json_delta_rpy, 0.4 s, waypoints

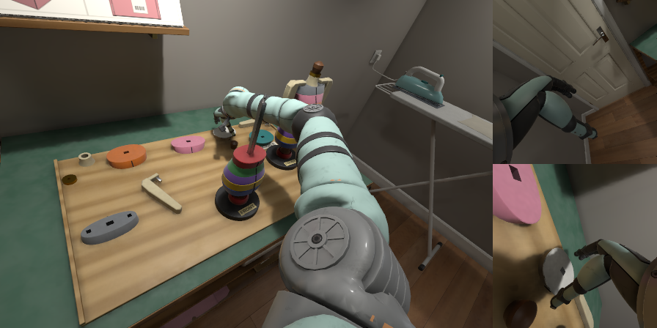R 559 -699 51, -8 -40 -91, 98 -21 0, 81, tips 13 -10 103, 18 87 105, 3 89 105. L 422 367 463, 17 -1 -99, -98 9 -17, 74, tips 13 4 104, 18 -83 105, 4 -83 106. Base. Head -57 34. Camera 160 -75 527, 30 -70 -65, -82 -54 19

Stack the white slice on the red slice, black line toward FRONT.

{"right": {"position": {"x": -0.5, "y": 0.5, "z": -23.4}, "rotation": {"roll": 0.1, "pitch": 0.1, "yaw": -0.2}, "thumb": {"thumb_x": 0.1, "thumb_y": 0.6, "thumb_z": 0.2}, "index": {"index_x": 0.0, "index_y": 2.2, "index_z": -0.1}, "middle": {"middle_x": 0.0, "middle_y": 0.2, "middle_z": 0.0}}, "left": {"position": {"x": 0.0, "y": 0.1, "z": 0.0}, "grip": 0.92, "thumb": {"thumb_x": 0.2, "thumb_y": 0.0, "thumb_z": 0.0}, "index": {"index_x": -0.1, "index_y": 0.4, "index_z": 0.0}, "middle": {"middle_x": 0.0, "middle_y": 0.1, "middle_z": 0.0}}}
